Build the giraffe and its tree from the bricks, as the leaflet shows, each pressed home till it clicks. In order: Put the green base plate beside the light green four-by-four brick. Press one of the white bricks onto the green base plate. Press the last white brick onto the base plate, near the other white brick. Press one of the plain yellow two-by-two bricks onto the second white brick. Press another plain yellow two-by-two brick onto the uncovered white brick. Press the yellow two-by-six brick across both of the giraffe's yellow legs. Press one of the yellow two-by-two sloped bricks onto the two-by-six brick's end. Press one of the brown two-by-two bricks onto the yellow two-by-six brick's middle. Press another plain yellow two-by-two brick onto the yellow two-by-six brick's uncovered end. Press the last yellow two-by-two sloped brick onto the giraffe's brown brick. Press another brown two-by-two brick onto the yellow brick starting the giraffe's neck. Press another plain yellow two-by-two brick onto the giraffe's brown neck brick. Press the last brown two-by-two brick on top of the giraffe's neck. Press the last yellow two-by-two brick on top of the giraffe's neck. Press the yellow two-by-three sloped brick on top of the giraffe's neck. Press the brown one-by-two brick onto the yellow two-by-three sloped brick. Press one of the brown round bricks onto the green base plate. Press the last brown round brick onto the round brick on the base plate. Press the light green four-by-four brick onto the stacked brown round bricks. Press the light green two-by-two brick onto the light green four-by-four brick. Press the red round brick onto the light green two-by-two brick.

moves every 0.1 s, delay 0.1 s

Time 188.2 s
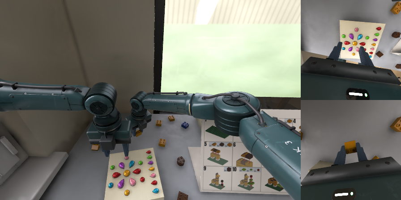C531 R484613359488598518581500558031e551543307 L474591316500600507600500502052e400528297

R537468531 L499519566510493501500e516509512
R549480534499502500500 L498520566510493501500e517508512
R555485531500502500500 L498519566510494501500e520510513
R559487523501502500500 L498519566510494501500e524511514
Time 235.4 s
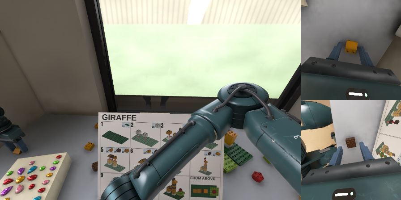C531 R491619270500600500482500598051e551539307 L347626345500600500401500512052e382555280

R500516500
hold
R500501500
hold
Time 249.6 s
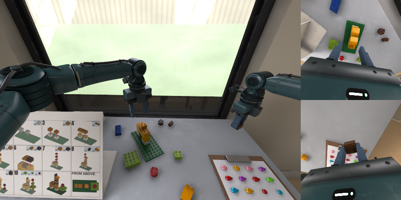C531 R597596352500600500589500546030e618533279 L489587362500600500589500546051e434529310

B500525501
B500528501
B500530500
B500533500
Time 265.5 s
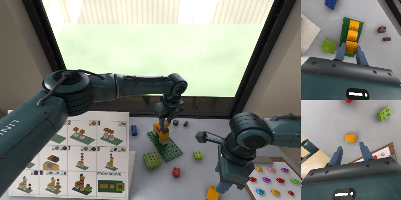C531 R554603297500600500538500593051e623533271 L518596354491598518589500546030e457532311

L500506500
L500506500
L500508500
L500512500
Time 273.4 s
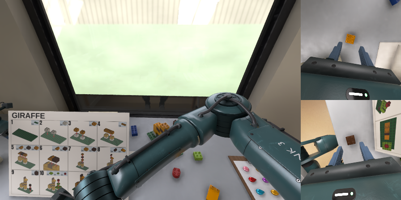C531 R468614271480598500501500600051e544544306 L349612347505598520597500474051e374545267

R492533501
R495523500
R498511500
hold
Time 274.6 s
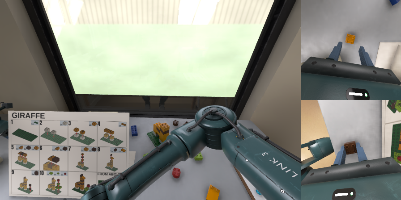C531 R465627271479598500501500600031e541552305 L349612347505598520597500474051e374545267

R501492500
R504477500
R511465506500503500500
R520459517500508500500e527472506 Le499500500
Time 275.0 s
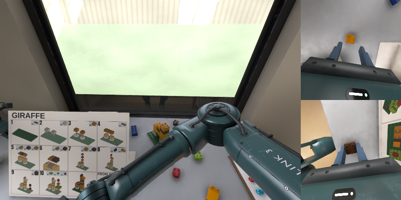C531 R467620271479598500501500600031e542549305 L349612347505598520597500474051e374545267

R528460530500514500500
R536465540500518500500
R541472545500520500500
R543475549500521500500
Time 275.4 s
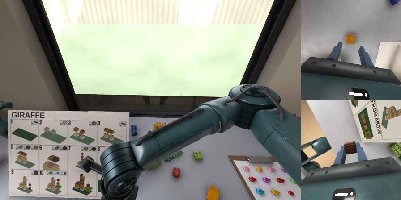C531 R479604285480598505522500598031e557538307 L349612347505598520597500474051e374544267

R539477551500520500500
R537479555500520500500e542489490
R534481557500520500500e532490490
R532483559500521499500e525491491
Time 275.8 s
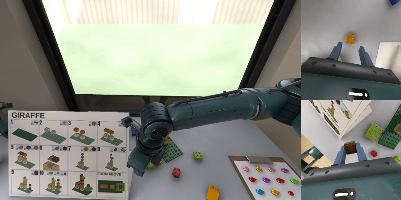C531 R495595307481598510549500587031e579534304 L349612347505598520597500474051e374545267

R530485560500521499500e517495493
R529484561501521500500e513495494
R529485560501520500500e508495496
R529485560501520500500e501496499
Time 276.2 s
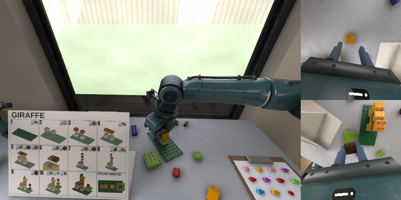C531 R508588332486598515573500568031e587531301 L349612347505598520597500474051e374544267

R526491554500519500500e497499501
R521499544500515500500
R514505528501510499500
R506504513501505499500
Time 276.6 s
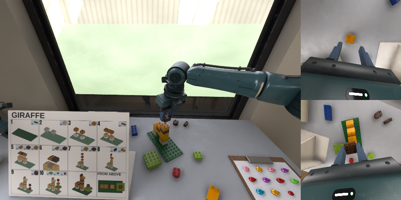C531 R517586353490598518588501548031e586530301 L349612347505598520597500474051e374544267

R501501503
hold
hold
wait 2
R499500499
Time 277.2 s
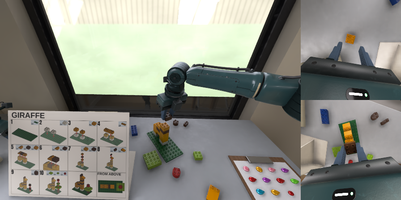C531 R518586355491598519589499546031e586531302 L349612347505598520597500474051e374544267

hold
hold
hold
R497506499500499500500
R495513498
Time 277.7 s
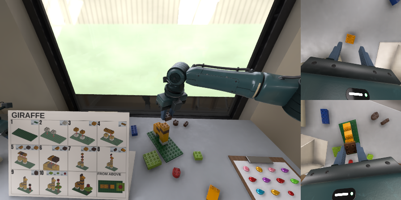C531 R518586354491598519589500546031e586531302 L349612347505598520597500474051e374544267

R496517498
R498515499
R500511500
R500509500
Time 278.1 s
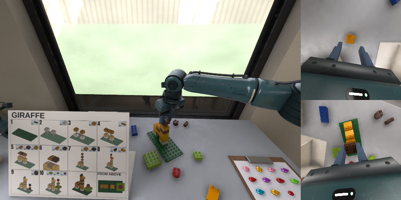C531 R517593354491598519588499547031e585534302 L349612347505598520597500474051e374544267

R500507500
R500506500
R500508500
R500511500
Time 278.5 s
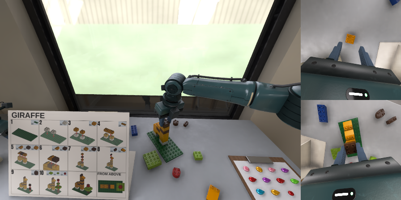C531 R516595354491598519588500547031e585536302 L349612347505598520597500474051e374544267

R500515500
R500519500
hold
R501518500
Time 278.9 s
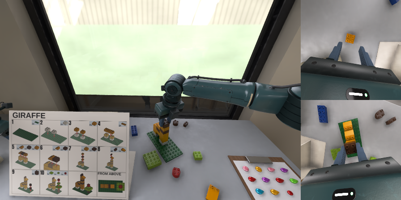C531 R516596355490597520588499547031e585536303 L349612348505598520597500474051e374544268

R501512500e498501501
R501506500
R500504500
hold
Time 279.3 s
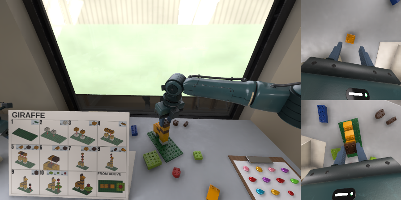C531 R517595354490598519588500547031e585535302 L349612348505598520597500474051e374544268

hold
hold
R500499500
R500495500
hold
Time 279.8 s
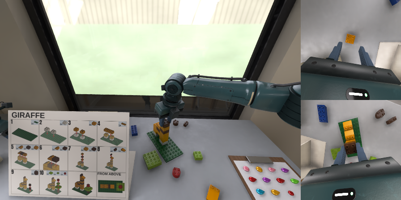C531 R517595354491598519588500547031e585535302 L349612347505598520597500474051e374544267

R500499500
R500504500
R500506500
R500509500
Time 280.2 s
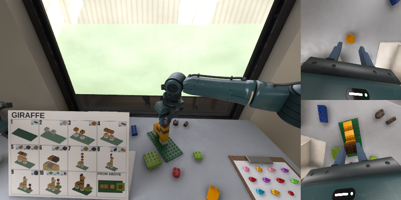C531 R516595354491598519588500547031e585535302 L349612347505598520597500474051e374544267

R500511500
R500516500
R500519500
R500520500
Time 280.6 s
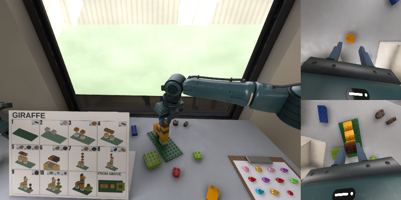C531 R516596354490598520588499547031e585536303 L349612348505598520597500474051e374544268

R500519500
R500513500
R500506500
R500505500
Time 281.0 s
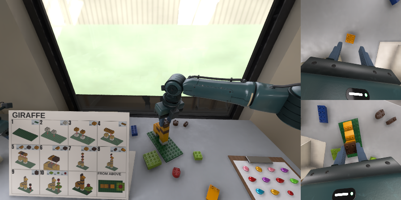C531 R516595354490598519588500547031e585536303 L349612348505598520597500474051e374544268

hold
hold
hold
R500493500
R500481500e499488499
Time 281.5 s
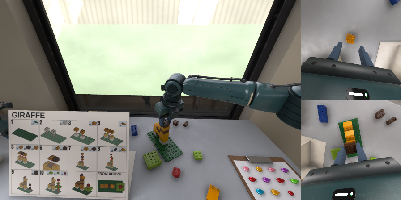C531 R516595354491598519588499547031e585536303 L349612348505598520597500474051e374544268

R500473500501500500500e500484498
R500476499e500487498
hold
R499499500
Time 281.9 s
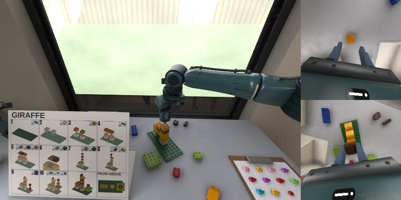C531 R517587354491598520588499547031e585531302 L349612347505598520597500474051e374544267

R499504500
R500503500
hold
hold
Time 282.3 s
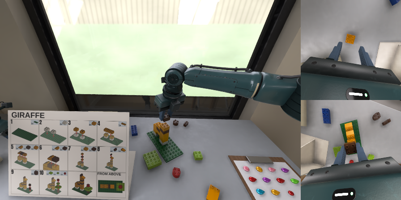C531 R516587354491598519588499547031e585531302 L349612347505598520597500474051e374544267

R500509500
R501518501
R501520501
R501515500
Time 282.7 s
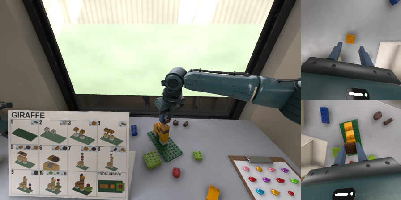C531 R517591354491598519588499547031e585533302 L349612347505598520597500474051e374544267

R500510499
R500508500
R500509500
R500512500
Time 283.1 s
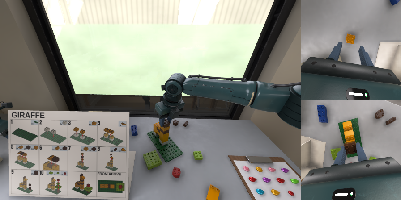C531 R517595354491598520588499547031e585535302 L349612347505598520597500474051e374544267

R500515500
R500519500
R500515500
R500514500
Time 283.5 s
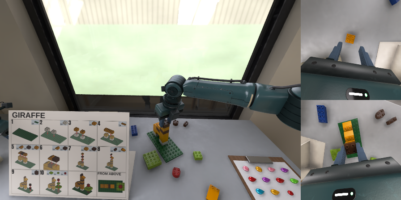C531 R517597355490597520588499547031e585536303 L349611348505598520597500474051e374544268

R500508500
R500502500
R500500500e499496500
hold
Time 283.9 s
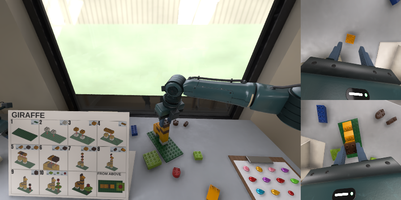C531 R517596354490597520588499547031e585536302 L349612347505598520597500474051e374544268

hold
hold
L500516506500501500500
L499530511
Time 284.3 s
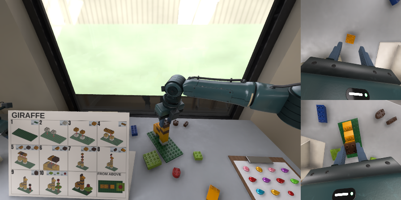C531 R517597354491598520588499547031e585536302 L349612348505598520597500474051e374544267

L500535511500501500500
L500528507
L500517503
hold
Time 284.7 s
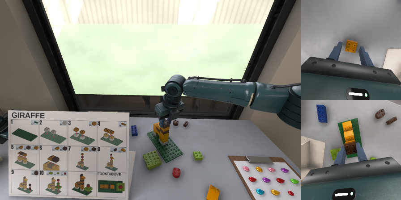C531 R517597354491598520588499547031e585536302 L349625351506598520596500473051e378550275

L500500500
hold
R500500500500500500521 L500500500500500500460
L500500500500500500460
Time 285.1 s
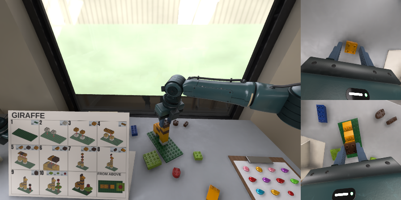C531 R517597354491598520588499547031e585536302 L349626352506598520596500473051e378551276

L500500500500500500460
L500500500500500500460
hold
hold
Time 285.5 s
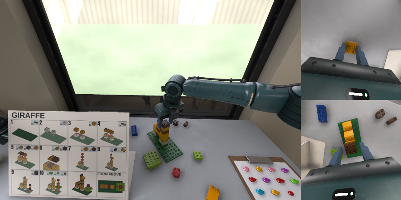C531 R517597354490598520588499547052e585536302 L349626352506598520596500473030e378551276

R500498500 L500498500
R500485500 L499486497
R501472497500501500500 L498470495
R509472482499509500500 L499452495
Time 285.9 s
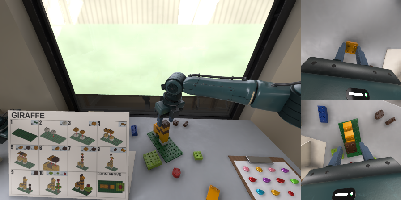C531 R517592354490598520588499547052e585535302 L349622351506598520596500473030e378550274

R517483464497518499500e522485488 L501442498500499500500
R524500450495524499500e528489485 L501436500e497477493
R527514443494527499500e530496483 L500434501500499499500e499477498
R529522440494529500500e532503482 L500433500500499499500e502478502
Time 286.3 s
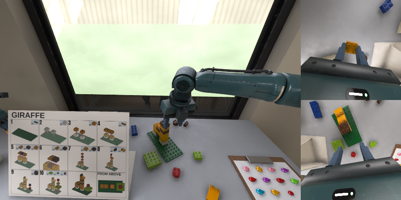C531 R524588338497599517598500522052e593529298 L349597350505598520597500474030e374541269

R530523440494530500500e531505481 L502433501499498500500
R534527442494530501500 L510434501499497500500
R538530447494530502500 L522440502500496500500
R543534454493530502500 L540459502500495500500
